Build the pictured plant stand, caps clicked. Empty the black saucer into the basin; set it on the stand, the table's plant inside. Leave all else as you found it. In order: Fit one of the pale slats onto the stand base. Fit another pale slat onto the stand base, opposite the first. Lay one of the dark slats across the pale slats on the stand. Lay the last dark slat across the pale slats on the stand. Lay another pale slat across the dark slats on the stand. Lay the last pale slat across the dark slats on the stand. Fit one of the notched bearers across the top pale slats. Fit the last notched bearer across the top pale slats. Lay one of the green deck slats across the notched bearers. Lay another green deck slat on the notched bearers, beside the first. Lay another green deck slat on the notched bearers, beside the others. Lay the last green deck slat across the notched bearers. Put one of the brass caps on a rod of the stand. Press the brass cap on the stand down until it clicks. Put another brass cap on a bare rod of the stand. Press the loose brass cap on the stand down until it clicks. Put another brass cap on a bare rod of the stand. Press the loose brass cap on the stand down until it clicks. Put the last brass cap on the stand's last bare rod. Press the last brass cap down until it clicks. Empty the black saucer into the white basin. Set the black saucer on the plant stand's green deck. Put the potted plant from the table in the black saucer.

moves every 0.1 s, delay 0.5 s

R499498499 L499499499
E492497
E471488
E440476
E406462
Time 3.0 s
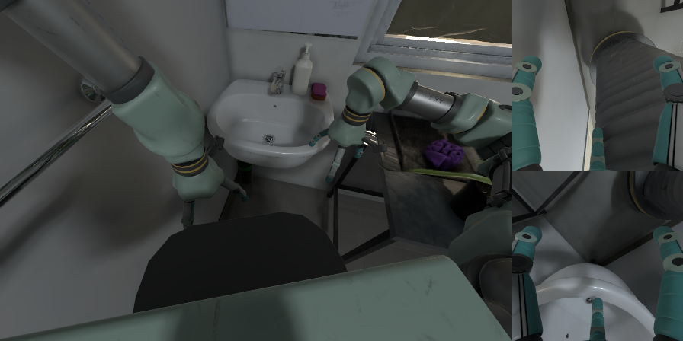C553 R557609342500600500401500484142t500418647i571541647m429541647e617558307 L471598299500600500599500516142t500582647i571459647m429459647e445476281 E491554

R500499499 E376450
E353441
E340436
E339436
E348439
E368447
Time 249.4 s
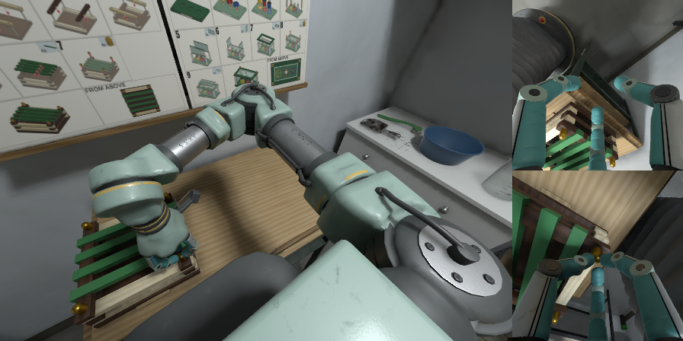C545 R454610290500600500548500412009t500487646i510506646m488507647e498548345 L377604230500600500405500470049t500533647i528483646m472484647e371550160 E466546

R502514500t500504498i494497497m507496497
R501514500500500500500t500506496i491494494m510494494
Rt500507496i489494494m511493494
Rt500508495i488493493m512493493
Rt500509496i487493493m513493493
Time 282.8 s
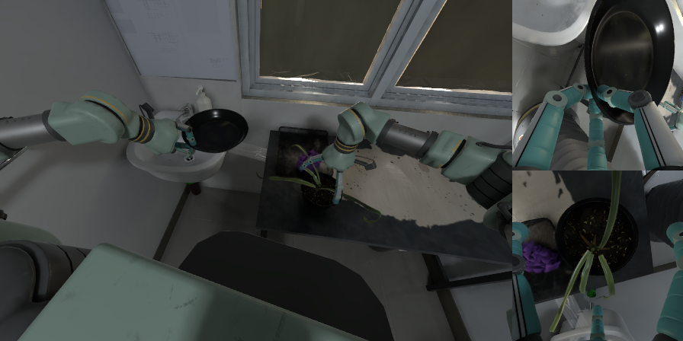C551 R561631345500600499414500448142t500407640i581546640m420546640e606562291 L449597352537578550546437563000t500507645i507495646m495494645e365550289 E517552

hold
hold
L502497498
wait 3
R501507499
R501516499
R501525499
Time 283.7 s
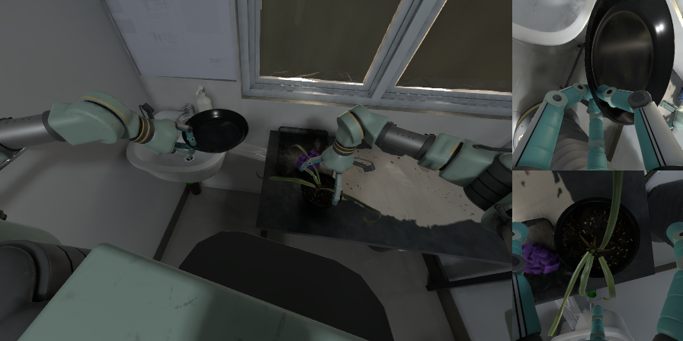C551 R561632345500600500414500448142t500407640i581546640m420546640e606563291 L449598352537578550546437563000t500507645i507495646m495494645e365550288 E517552

R501527499
R501528499
R500527499
R500525499
R500521499
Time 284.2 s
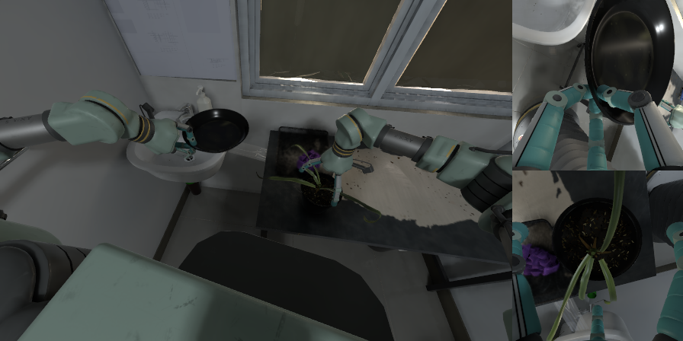C551 R561635345500600500414500449142t500407640i581546640m420546640e606565291 L449597352537578550546437563000t500507645i507495646m495494645e365550289 E517552

R501514498
hold
hold
hold
hold
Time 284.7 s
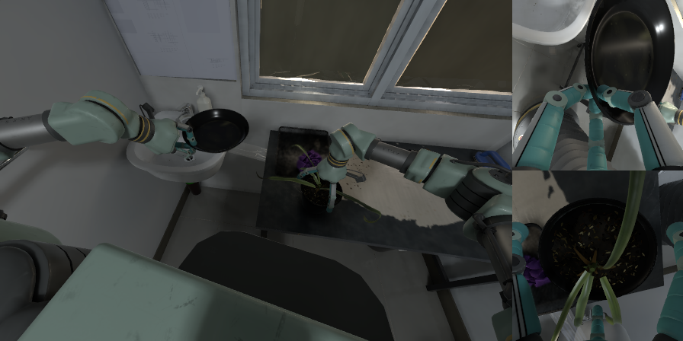C551 R561647345500600500414500448142t500407640i581546640m420546640e604572291 L449597352537578550546437563000t500507645i507495646m495494645e365550289 E517552

Rt500512506i493496505m507496505
Rt500515506i490494506m510494506
Rt500514505i490494506m510494506
Ri490495504m510495504
Rt500499500i492496502m498501499
Rt500493498i493496503m503499502
Rt500501501i486492505m512493505
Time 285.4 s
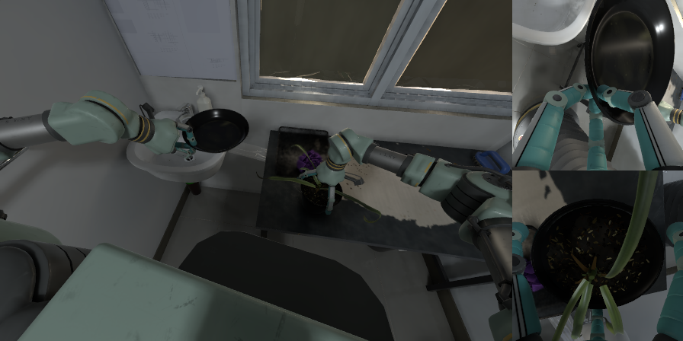C551 R561650345500600500414500448142t500409641i580546641m420546641e603574290 L449597352537578550546437563000t500507645i507495646m495494645e365550289 E517552

Rt500510502i476486506m523487507
Rt500513504i474485506m524486507 L500499499
R501499500m523488506
Ri475488505m522489506
Ri475489505m521490506
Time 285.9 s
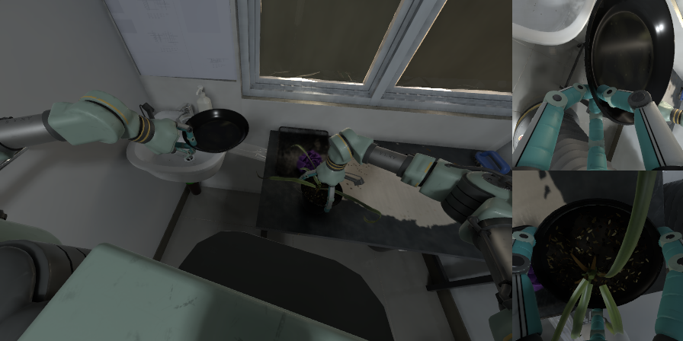C551 R561650345500600500414500448142t500418646i570540646m425543644e603574290 L449597352537578550546437563000t500507645i507495646m495494645e365550289 E517552

hold
hold
R500492499
R500483499
R499469499
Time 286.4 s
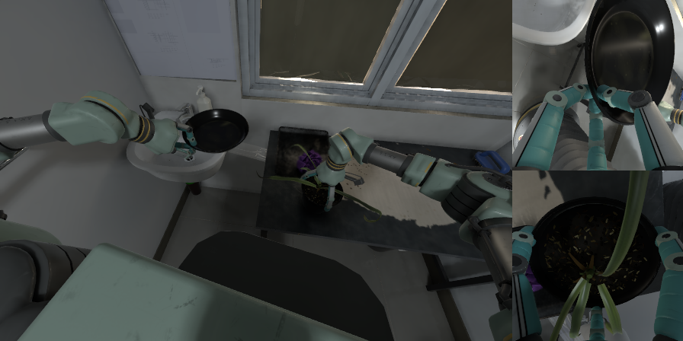C551 R561649345500600500414500448142t500417645i568537647m429540646e603574290 L449598352537578550546437563000t500507645i507495646m495494645e365550289 E517552

R500456499
R500443498
R501438497
R503436496
R506438492
R512442486500499500500
R517445481
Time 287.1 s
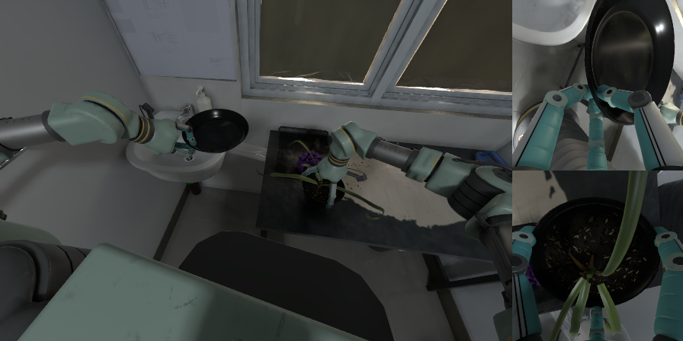C551 R561643345500600500414500448142t500417645i567537647m428539646e604570290 L449598351537578550546437563000t500507645i507495646m495494645e365550288 E517552

R523449475500498500500
R527451471500498500500
R529454469500497500500
R529455468
R529455468500497500500t500514504i477489505
